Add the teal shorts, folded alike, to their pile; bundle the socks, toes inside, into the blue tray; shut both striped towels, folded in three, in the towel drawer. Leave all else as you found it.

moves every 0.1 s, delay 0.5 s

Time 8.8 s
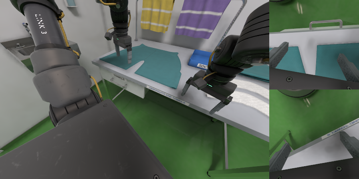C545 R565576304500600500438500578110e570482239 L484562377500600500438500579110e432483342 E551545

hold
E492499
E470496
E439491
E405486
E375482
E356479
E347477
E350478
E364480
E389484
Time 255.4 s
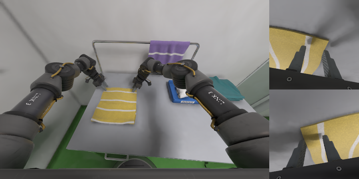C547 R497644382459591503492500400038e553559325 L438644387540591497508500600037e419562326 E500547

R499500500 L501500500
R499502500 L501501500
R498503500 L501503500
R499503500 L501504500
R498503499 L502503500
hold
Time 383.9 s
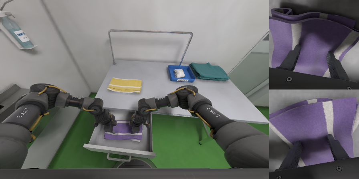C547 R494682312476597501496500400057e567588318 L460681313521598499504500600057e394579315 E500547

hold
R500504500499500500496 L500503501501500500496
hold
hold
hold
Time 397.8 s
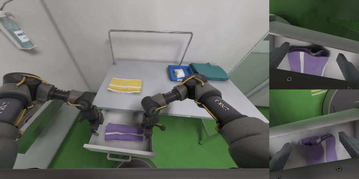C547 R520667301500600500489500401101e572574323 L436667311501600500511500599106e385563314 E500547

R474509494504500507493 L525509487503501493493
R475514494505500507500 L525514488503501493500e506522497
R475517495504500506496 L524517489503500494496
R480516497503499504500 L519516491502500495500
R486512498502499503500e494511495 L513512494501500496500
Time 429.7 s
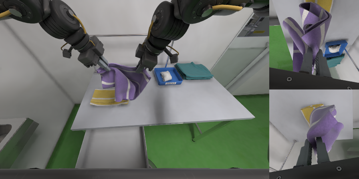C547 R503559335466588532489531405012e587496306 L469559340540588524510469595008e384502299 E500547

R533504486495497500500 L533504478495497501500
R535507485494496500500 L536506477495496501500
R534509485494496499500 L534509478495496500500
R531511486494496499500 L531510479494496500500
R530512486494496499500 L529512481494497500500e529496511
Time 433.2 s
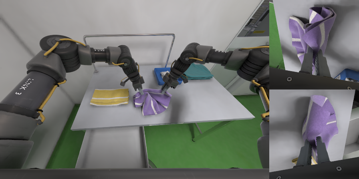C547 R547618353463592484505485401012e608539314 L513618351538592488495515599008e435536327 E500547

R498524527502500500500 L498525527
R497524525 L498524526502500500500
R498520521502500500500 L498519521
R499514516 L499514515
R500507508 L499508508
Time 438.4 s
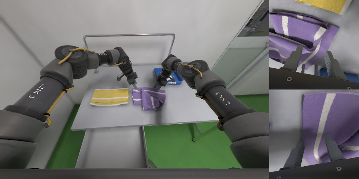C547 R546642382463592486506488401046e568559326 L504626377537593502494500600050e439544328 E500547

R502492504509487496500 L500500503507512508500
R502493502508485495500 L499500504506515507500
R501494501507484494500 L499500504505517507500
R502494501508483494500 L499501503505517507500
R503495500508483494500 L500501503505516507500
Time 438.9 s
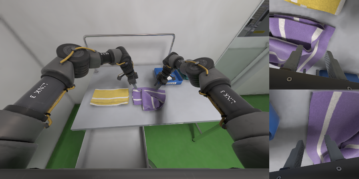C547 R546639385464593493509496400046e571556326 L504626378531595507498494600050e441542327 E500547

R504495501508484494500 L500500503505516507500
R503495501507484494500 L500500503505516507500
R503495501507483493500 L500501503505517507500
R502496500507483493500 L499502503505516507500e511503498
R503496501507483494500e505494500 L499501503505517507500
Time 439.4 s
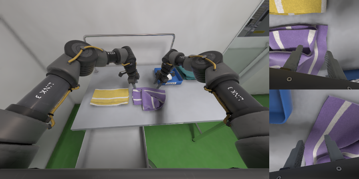C547 R547636386474597498535507407046e574549326 L503627379521597509525486596050e449539326 E500547

R504496501507484494500e507496499 L499502503505516507500e508505499
R504497501507483494500 L500502504506517508497
R503497501508483494500 L501503503505516507500e509505498
R504497501508483494500e510495498 L500501503505516507500e506505499
R504497500508484494500 L499502503505516507500
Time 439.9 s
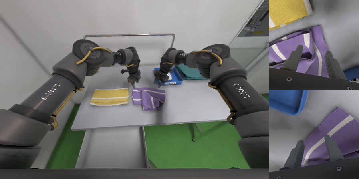C547 R549634386485599504560513421046e575543325 L503627381513598513552482584050e456538325 E500547

R504497500507483494500 L500502503505517507500e505504499
R505497501507483494500 L501503503505517507500
R505498501507483494500e513498497 L500503503505516507500
R505498501507484494500 L500503503506516507500e501502500
R505498500507484494500 L500503503506516507500
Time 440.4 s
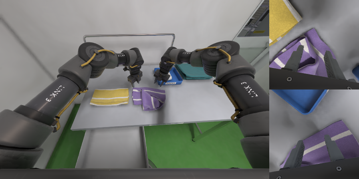C547 R551632387492599514581514444046e579540325 L503628383506598519575483564047e460540324 E500547

R505498500508483494500 L501503502505516507500e501504500
R505498500508483494500 L500503502505517507500
R506499500507483494500 L500504502505517507500
R506499500507484495500e516502496 L500504503505516507500e498503501
R505499500506487496500e517505496 L501504502504513506500e498506501
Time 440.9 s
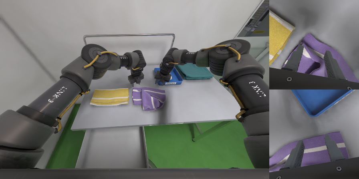C547 R553631388497597524595510470046e584538323 L503629384501596527591488539047e462541323 E500547

R505499500504491497500e514506497 L500503501503509504500e497504501
R502500500502495498500 L500501501
hold
L500500500500500500500
hold
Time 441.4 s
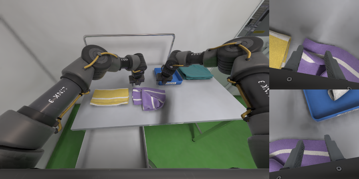C547 R556630388498593536600502501046e592536321 L504632385498593536599498510047e462543323 E500547

hold
R501503497498503500500 L501502502498500500500
R501506493496507500500 L501504503496500500500
R502511490494512501500 L501509505494500500500
R502514489493515501500 L502512505493500499500
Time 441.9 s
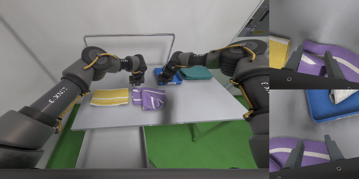C547 R557631388498593537600500505046e594537320 L504632386498593537600500506047e462543323 E500547

R502518488492516501500 L501515504492500499500
R501519490491515501500 L502516502492501499500
R500519492493511500500 L502517501494501499500e524527488
R500519495496507500500 L502517500496500499500e511515494
R500517497498503500500 L499516499498500500500e501507499
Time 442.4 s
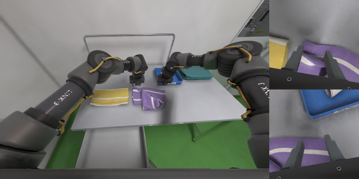C547 R557634384502595531600501491046e591540322 L504635387498595530600500506047e468549322 E500547

R499513498 L498513498
R499506499 L499507499
hold
hold
hold
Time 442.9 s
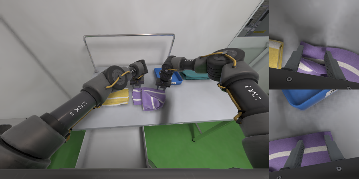C547 R557643381505598521597500475046e587545323 L505642388499598521600500505047e476558317 E500547

hold
hold
R500501500 L499501500
R500503501 L499503500
R500504501
R500504501
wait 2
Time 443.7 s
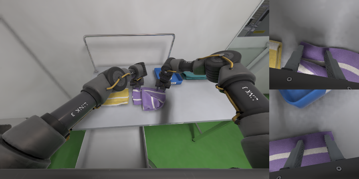C547 R557645381505598521597500475046e586547323 L504645387499598521600500505047e476559317 E500547

hold
L501502502505499501490e494496503
L502501502512499501497e481489511
L502499502516499501500
L501498502515500501506e472491512
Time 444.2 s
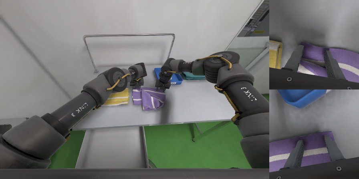C547 R557646381505598521597500475046e586548324 L504646388499598521600500505047e476560318 E500547

L501499502510500501500
hold
hold
hold
L500501500
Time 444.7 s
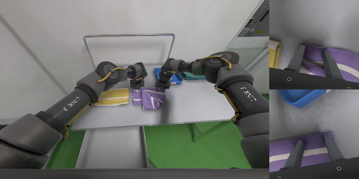C547 R557646381505598521597500475046e586549324 L505645388498592538600500506046e467556322 E500547

hold
hold
hold
hold
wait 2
L500501500
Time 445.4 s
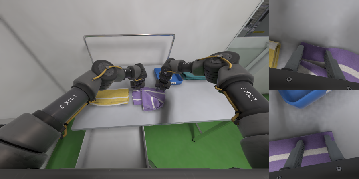C547 R557646381505598521597500475046e586548324 L505645388497591542600500506046e466556322 E500547

hold
hold
R500503500 L500502501
L500503502
R501504501 L500504502
L500504502
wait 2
R500505501
L500505502
R500505501499500500495 L500505502500500500495
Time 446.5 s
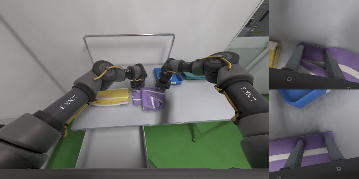C547 R557646382505598521597500475046e586549324 L505645389497591542600500506046e467556322 E500547

hold
R499505501500500500490 L500505501500500500490
R498505501500500500500 L501505501500500500490
R498505501500500500497 L500505501500500500496
R498505501 L500505501
R498505501499500500495 L500505501499500500496
R497505502
R498505501499500500496 L500505501499500500495
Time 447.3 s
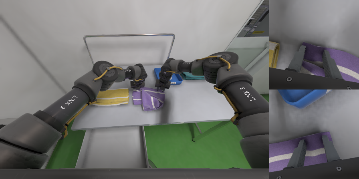C547 R557646382505598521597500475036e585549324 L505645389497591542600500506037e467557322 E500547

R498505501500500500500
R498505501500500500495 L500506502500500501495
hold
R498505501499500500495 L500505501499500500495
L500505501499500500500
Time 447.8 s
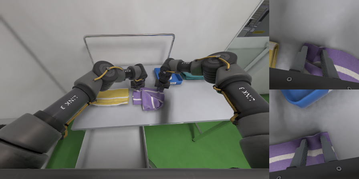C547 R556646382505598520597500474026e584549325 L506645389498591542600500506026e467557322 E500547

R498505501500500500495 L499505501499500500496
R498506501 L499506501
R499505501500500500493 L499506501500500501493
R497505501499500500493 L500505501500500501493
hold
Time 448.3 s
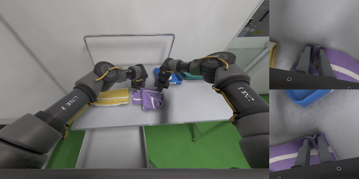C547 R555646382505598520597500474018e583549325 L506645389498591542600500506017e467557322 E500547

R500506501 L498506502
hold
L498505501
R501505501
hold
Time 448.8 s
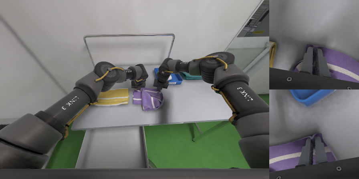C547 R553646383505598521597501474007e582549325 L507645389498590543600500506007e468557322 E500547

hold
R501497501501499499500 L498498501
R501488501502497499500 L498489501501500501500e492494503
R501476502504496498500 L497477500503500501500e485489507
R500466501506495498500 L497467498505500501500e481481507
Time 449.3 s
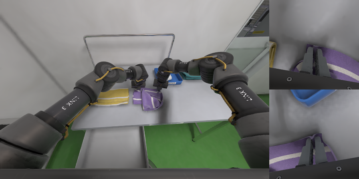C547 R553646383505598521597501474007e582549325 L507645389498590543600500506007e468557322 E500547

R499460501509494498500 L497461497509500501500e481475507
R499459502511493498500 L497460497512500501500
R500461504513492498490 L497460497513500502500
R499460505513492498500 L497459497514499502500
R499460504513492498500 L497459496514499502500
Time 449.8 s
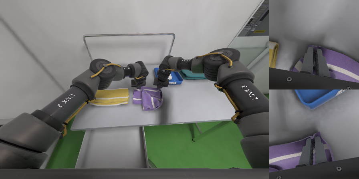C547 R553638382505597525598500479006e585543323 L507638388497589545600500506006e463553323 E500547

R499459503512492498500 L496460495514500501500
R499459502512493499500e514475489 L496459496512500501500e496471498
R500460503511494499500 L497460498511500501500e501469495
R501461502510496499500 L497460499510499502500
R502460502509496499500 L498460498510499502500
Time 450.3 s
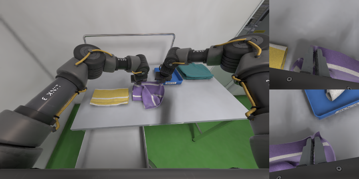C547 R552619384504589545600501491005e593531319 L506619386496578563600500506006e456539325 E500547

R501459501509497500500 L498459498509500501500
R500459501509497500500 L497459499509500501500
R500460501510497500500 L497459500510499501500e506469488
R501461501509497499500 L497461500510499502500e509468486
R502468500508497499500 L498467500508500502500e508474488
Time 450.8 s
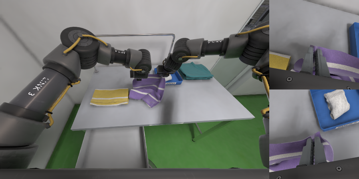C547 R551600386500580560600500500005e599520314 L505600385496565576600500506006e456527323 E500547

R501476500506498499500 L498476500505500501500e502484493
R501488501 L498487501503499501500e501494497
Le501498499
R501499501 L498499501
hold
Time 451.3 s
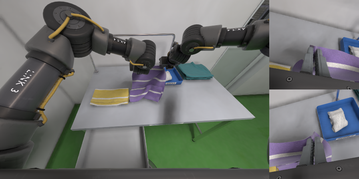C547 R551582386496570571600500505005e604512309 L505582384496553585600500505006e457514318 E500547

R502499499
hold
hold
hold
hold
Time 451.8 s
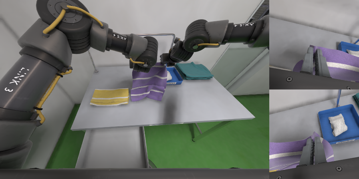C547 R550579386496568573600500506005e604511308 L505579384495551586600500506006e458512317 E500547

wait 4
R502498500 L498498501
R502492500501500500500 L498492501501500500500
R501484500503500500500 L498483501503500500500
R501474500504500500500e501486492 L498473501504500501500e504479488
R501467501505500499500e500482490 L498466501505499501500e506473484
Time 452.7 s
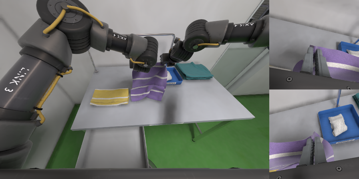C547 R551579386496568573600500506005e605511308 L505579384495551586600500506006e458512317 E500547

R502462501505500500500 L498463501506499501500e504474485
R502463502506500500500 L499463501506500501500e501480488
R501463503506500500500 L498463503506500501500
R500464504506500499500 L498463504506499501500
R500462504505500499500 L498463504506499501500
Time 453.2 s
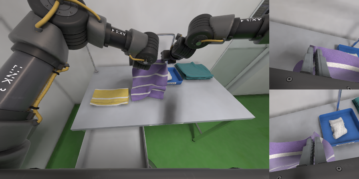C547 R550572386495566575600501506005e605509306 L505572384495548588600500505006e458508315 E500547

R501464504504500500500 L499463504
R501463505503501500500 L499464505503500500500
R501464507503500500500 L498463508503500500500
R500464510e492485493 L497464510503500500500
R500465511502500500500 L497464511503499501500
